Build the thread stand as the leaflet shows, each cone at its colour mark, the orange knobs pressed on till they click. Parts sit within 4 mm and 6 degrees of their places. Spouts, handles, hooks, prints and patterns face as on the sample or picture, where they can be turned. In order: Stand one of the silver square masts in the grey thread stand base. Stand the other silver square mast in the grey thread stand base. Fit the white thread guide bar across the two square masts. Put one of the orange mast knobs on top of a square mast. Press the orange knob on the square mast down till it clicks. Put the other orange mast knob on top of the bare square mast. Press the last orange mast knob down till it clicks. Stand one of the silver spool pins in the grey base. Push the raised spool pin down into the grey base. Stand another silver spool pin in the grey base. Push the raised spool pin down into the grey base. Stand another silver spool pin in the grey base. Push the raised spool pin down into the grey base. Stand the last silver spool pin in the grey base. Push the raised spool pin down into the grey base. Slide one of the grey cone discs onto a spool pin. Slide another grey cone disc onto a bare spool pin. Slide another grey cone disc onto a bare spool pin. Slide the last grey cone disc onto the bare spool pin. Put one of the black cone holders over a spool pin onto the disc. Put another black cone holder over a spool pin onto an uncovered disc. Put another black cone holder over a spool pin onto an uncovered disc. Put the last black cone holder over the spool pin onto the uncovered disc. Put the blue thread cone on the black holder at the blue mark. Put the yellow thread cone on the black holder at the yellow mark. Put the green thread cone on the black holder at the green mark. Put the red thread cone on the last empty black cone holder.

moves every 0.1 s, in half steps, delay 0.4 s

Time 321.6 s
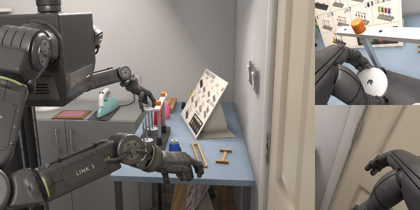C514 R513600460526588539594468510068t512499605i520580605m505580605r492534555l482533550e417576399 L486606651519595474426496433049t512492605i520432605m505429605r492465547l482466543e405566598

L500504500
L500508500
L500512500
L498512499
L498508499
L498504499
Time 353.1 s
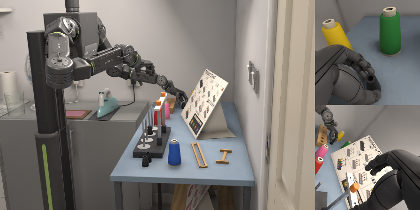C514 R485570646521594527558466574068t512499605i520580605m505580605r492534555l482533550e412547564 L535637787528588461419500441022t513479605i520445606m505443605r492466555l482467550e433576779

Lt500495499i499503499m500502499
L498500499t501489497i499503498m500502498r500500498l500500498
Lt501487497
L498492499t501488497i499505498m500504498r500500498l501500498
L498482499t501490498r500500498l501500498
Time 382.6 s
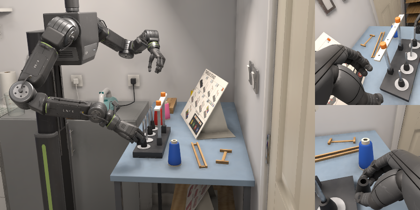C514 R475620598544575549575500433018t513523605i520552605m505554605r492535549l482535544e364575597 L492570701475594477433500574040t513487604i520434605m506435606r492466555l482468550e452552791

R511422588499526502500e518522561
R524436579500522500500e537526533
R528456564500516500500e543526516
R527472547e540522505
R517484530500504500500e529514500
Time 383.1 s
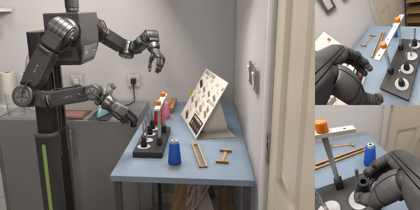C514 R471605617551578537559500419018t513523605i520552605m505554605r491536547l482535543e360582623 L493570702475594477433500574040t513487604i520434605m506435606r492466555l482468550e453552791

R508492517e515506498
Re505502497
hold
hold
hold
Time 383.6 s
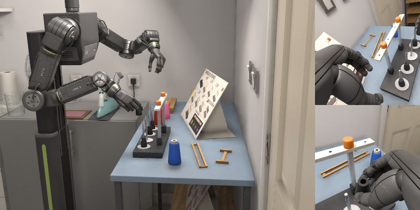C514 R476599626553578533553500415018t513523605i520552605m505554605r491536547l482535543e367585626 L493570702475594477433500574040t513487604i520434605m506435606r492466555l482468550e453552791

hold
hold
R497500495
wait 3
R498500499
hold
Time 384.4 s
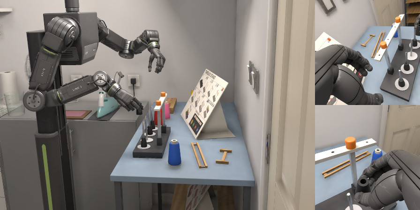C514 R476599626553578534553500415018t513523605i520552605m505554605r491536547l482535543e367585625 L493570702475594477433500574040t513487604i520434605m506435606r492466555l482468550e453552791

hold
R505502504e507504496
R512502510e517506492
R524506519e531512484
R530508525e539514480
R529510523e537512477
R520510518e528506481
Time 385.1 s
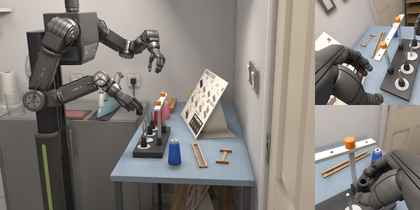C514 R477600627553578533553500415018t513523605i520552605m505554605r491536547l482535543e368586625 L492570702475594477433500574040t513487604i520434605m506435606r492466555l482468550e453552791

R510508509e516502486
R503504505501500498500e508502492
Re503502497
hold
hold
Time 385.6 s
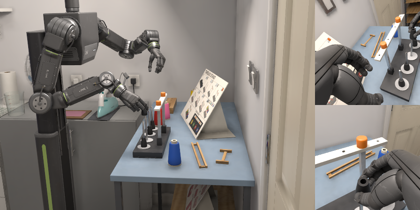C514 R482602631553578533553500415018t513523605i520552605m505554605r491536547l482535543e374588621 L493570702475594477433500574040t513487604i520434605m506435606r492466555l482468550e453552791

R499500498
R497500495
R497500495
hold
R499504498
R498508499t499510497i499495498m501496498
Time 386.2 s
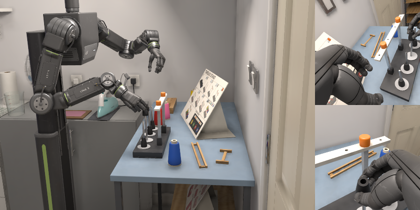C514 R483602631554577533553500415018t513523605i520552605m505554605r491536547l482535543e374588620 L493570702475594477433500574040t513487604i520434605m506435606r492466555l482468550e453552791

R498510499
R498510499
hold
hold
Rt502510498
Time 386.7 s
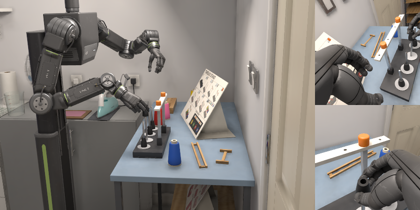C514 R483603631554577533553500415018t513523605i520552605m505554605r491536547l482535543e374588620 L493570702475594477433500574040t513487604i520434605m506435606r492466555l482468550e453552791

hold
hold
R498510499
R498522499
R499546498
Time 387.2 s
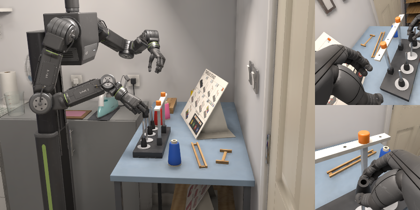C514 R483604631554577533553500415018t512522604i520552605m506554605r491536547l482535543e374588620 L493570702475594477433500574040t513487604i520434605m506435606r492466555l482468550e453552791

R501568498
R501586498e494498507
R501596498e501498498
R501592498e504500493
R501580498e510500488
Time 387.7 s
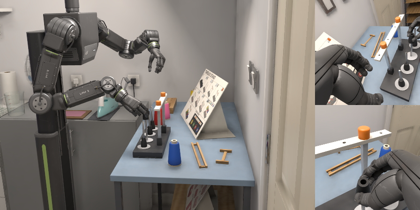C514 R483609631554577533553500415018t513522605i520552605m506554605r491536547l482535543e373587621 L493570702475594477433500574040t513487604i520434605m506435606r492466555l482468550e453552791

R499560498e508502492
R499540498e507502496
R498522499
Rt501508498i499497499m500497499
R498504499t500503500i500499500m500499500
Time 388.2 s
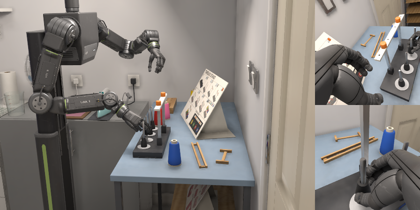C514 R484627631554577533553500415018t513522605i520552605m506554605r491536547l482535543e373587620 L493570702475594477433500574040t513487604i520434605m506435606r492466555l482468550e453552791

Rt500499500i500501500m500501500
Rt500499500i500501500m500501500
R498500499t500498500i500502500m500502500
Rt500498500i500503500m500503500
Rt500495500i500507500m500506500r500499501l500500501
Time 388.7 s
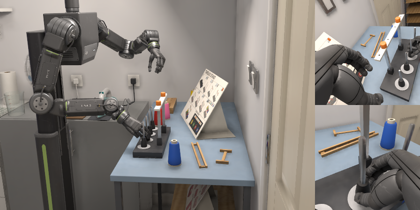C514 R484631631554577533553500415020t513521605i520553605m506555605r491536547l482535543e374588621 L493570702475594477433500574040t513487604i520434605m506435606r492466555l482468550e453552791

Rt500494499i500510500m500508500r500499504
Rr500499503l501498504
Rr500499506l501497504
Rm499501500l501499504
R497494497l500500503
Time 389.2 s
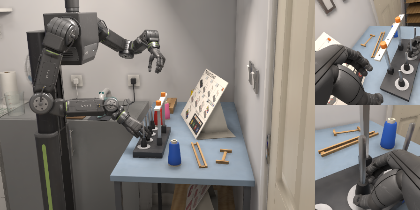C514 R484631631554577533553500415034t513515605i520562605m506562605r491535549l481535544e374588621 L493570702475594477433500574040t513487604i520434605m506435606r492466555l482468550e453552791

R493484496r500500502l500500502
R480472497t500495500i500506500m500506500
R465460501t500489500i500511500m500511500l500500501
R439454510m500510500
R413452524500498500500e418462504
